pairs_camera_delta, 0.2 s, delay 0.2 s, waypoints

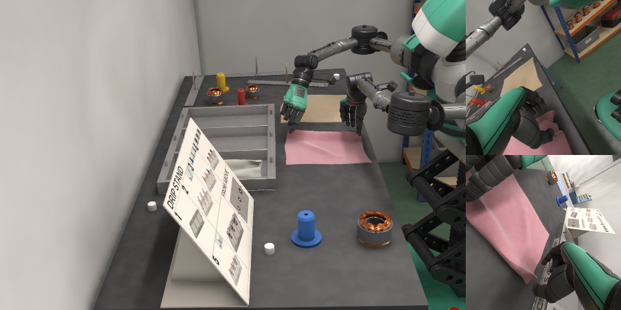R 196 -97 1879, -31 83 46, -6 47 -88, 26, tips 15 19 124, 15 75 125, 6 43 74, -10 40 66, -22 39 60. L 412 -95 1841, 7 88 46, -5 46 -88, 41, tips 15 -19 124, 21 -75 125, 4 -75 125, -13 -76 122, -28 -78 109. Base. Camera 845, -7 -88 -46

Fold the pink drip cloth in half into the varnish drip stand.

R: position x=-1 y=+2 z=-25 rotation rx=-0.6 ry=+4.8 rz=-8.2 grip=+7 thumb thumb_x=+0 thumb_y=-6 thumb_z=+0 index index_x=+0 index_y=+5 index_z=+0 middle middle_x=-1 middle_y=+0 middle_z=+0 ring ring_x=+0 ring_y=+0 ring_z=-1 little little_x=+0 little_y=+0 little_z=+0 | L: position x=-8 y=+0 z=-18 rotation rx=-0.4 ry=-0.1 rz=+0.2 grip=+11 thumb thumb_x=+1 thumb_y=+7 thumb_z=+0 index index_x=+0 index_y=-6 index_z=+0 middle middle_x=+0 middle_y=-6 middle_z=+0 ring ring_x=+0 ring_y=-6 ring_z=+0 little little_x=+0 little_y=-6 little_z=+0 | base forward=+0 left=+0 turn_left=+0.0
